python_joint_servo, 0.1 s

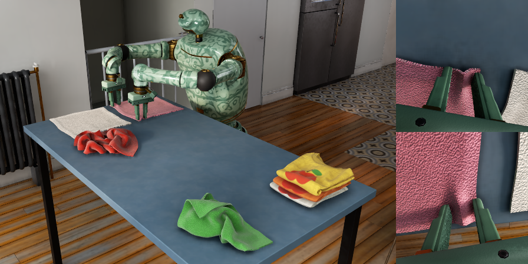R joints 112 25 -87 82 -125 112 106, 623 -115 816, 0 4 -100, 100 8 0, 29. L joints 114 27 -89 83 -121 109 107, 624 120 815, 1 -6 -100, 100 -7 1, 27. Torso joints 120. Base. Camera 1630 1733 1553, -59 -70 -40, -77 64 0
right.servo_j([1.958, 0.442, -1.512, 1.433, -2.177, 1.959, 1.847])
right.gripper.move(0.029)
left.servo_j([1.983, 0.465, -1.550, 1.447, -2.120, 1.903, 1.873])
left.gripper.move(0.027)
torso.move(0.120)
base.move(0.000, 0.000, 0.000)

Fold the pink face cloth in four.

right.servo_j([1.953, 0.443, -1.512, 1.438, -2.177, 1.957, 1.851])
right.gripper.move(0.030)
left.servo_j([1.980, 0.465, -1.552, 1.447, -2.120, 1.903, 1.873])
left.gripper.move(0.028)
